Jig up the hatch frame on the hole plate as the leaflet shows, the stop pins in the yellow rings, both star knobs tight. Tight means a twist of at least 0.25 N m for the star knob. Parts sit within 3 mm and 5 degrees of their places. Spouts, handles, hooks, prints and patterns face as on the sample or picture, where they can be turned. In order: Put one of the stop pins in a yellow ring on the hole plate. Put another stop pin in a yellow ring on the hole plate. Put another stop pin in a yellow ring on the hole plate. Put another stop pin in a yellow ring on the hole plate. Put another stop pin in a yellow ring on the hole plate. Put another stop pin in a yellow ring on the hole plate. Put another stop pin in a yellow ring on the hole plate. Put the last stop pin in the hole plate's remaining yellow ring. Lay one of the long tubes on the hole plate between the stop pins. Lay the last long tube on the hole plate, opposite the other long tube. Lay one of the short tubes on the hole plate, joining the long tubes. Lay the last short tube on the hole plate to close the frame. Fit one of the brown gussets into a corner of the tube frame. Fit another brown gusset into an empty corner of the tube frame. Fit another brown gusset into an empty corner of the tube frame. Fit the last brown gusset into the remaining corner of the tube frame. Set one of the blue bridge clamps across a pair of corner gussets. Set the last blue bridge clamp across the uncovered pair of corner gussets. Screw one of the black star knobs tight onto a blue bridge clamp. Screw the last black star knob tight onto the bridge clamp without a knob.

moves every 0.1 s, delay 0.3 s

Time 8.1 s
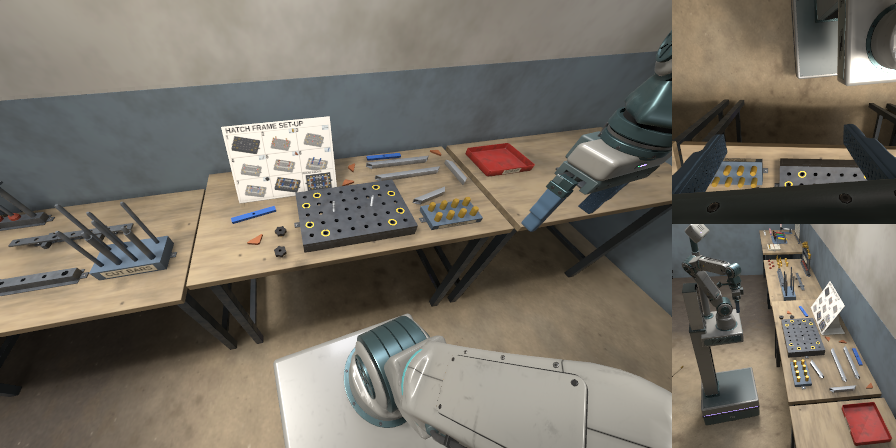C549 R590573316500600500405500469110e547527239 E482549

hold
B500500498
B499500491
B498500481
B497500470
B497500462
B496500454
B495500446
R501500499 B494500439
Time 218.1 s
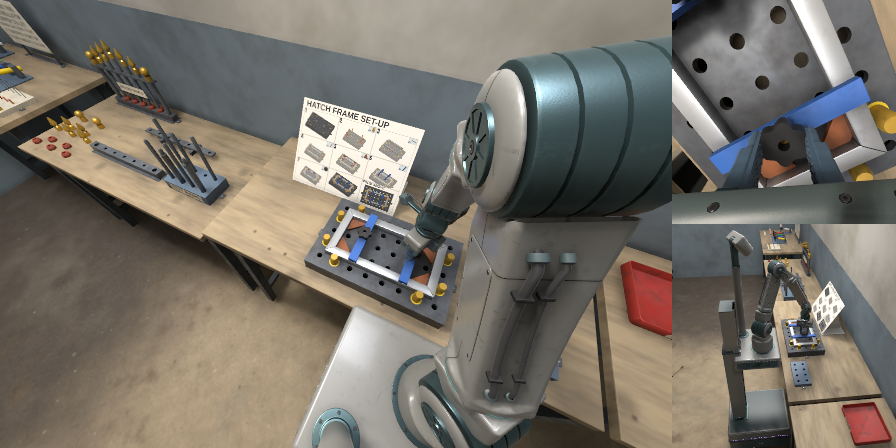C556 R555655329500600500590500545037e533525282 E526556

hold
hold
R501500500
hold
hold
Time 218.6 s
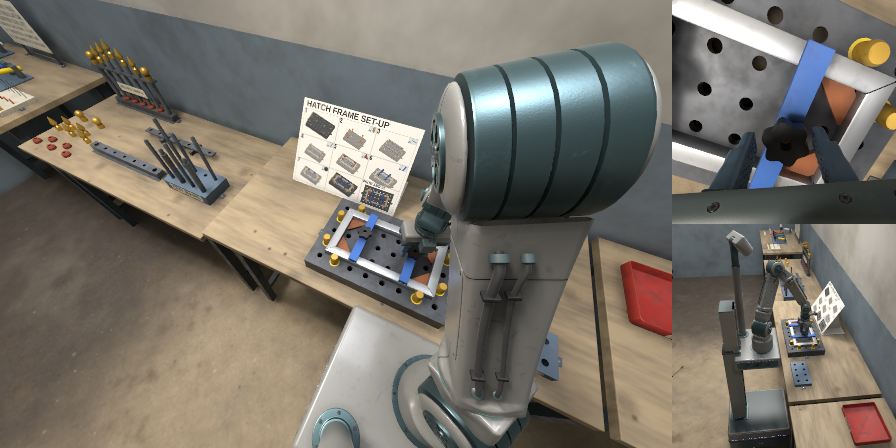C556 R555655330500600500600500500052e530526282 E526556

R500500500500485500500
R500500500500468500500
R501499500500453500500
R501499500500444501500
R500500500500439501500
R500500500500438500500
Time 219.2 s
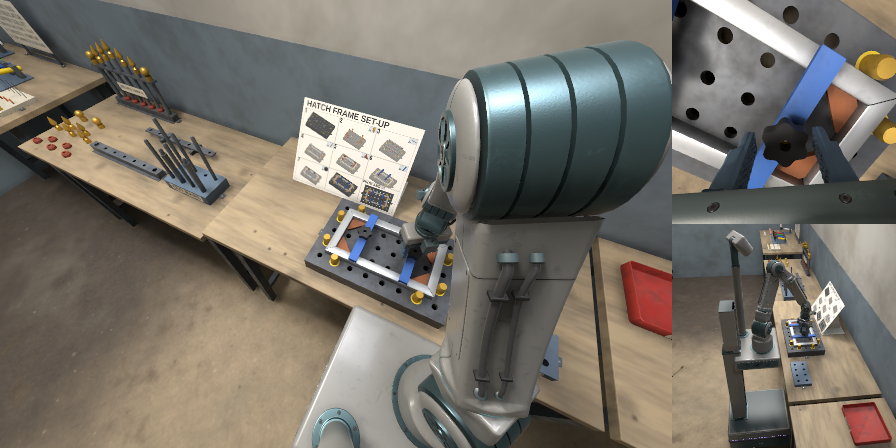C556 R555655330500600500595500530052e534525282 E526556

R500500500500438500500
R500500500500439500500
R500500500501439500500
R500499499501438500500
R500499499500438500500
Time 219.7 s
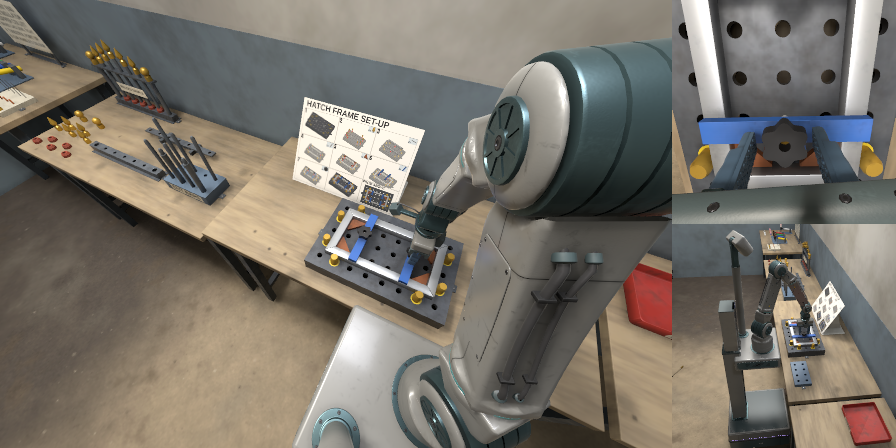C556 R555655330500600500517500599052e542524282 E526556

R500500500499439500500
R500501501500439500500
R500500500500438500500
R500500499500438500500
R500500500500439500500
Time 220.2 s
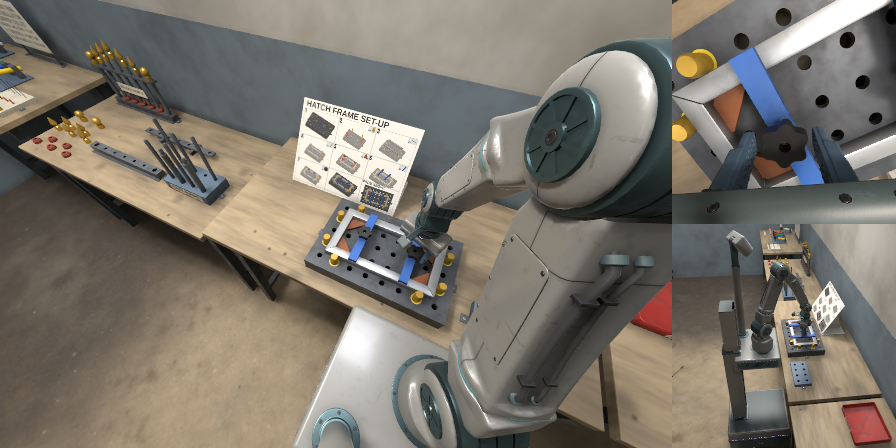C556 R555655329500600500419500559052e549523281 E526556

R500500500500439500500
R501500500500438500500
R501500500500438500500
R500500500500438500500
R500500500500439500500
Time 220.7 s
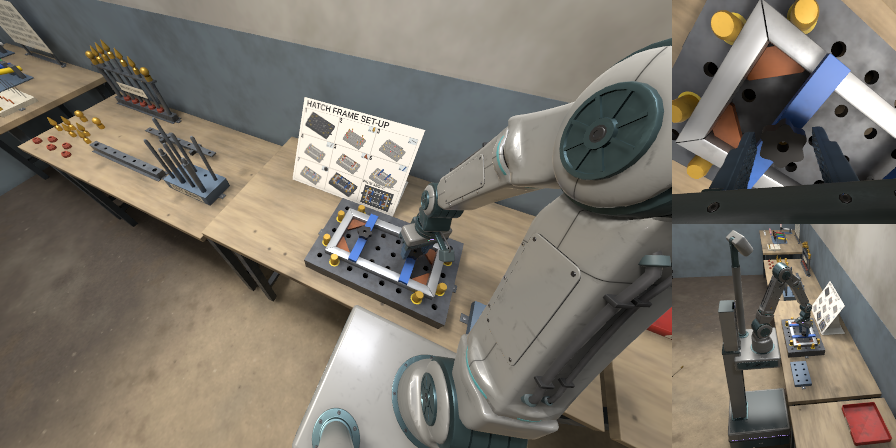C556 R555655329500600500418500443052e555523280 E526556

R500500500500439500500
R500500500500438500500
R500500500500438500500
R500500500500439500500
R500500500500439500500e512502499
